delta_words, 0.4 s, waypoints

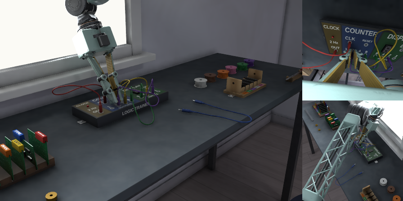R -130 402 1037, 34 88 -34, 70 1 71, 10. Camera 466, 0 37 93, 100 1 0

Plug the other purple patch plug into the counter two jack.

R up 7 tipaway 1 open 11
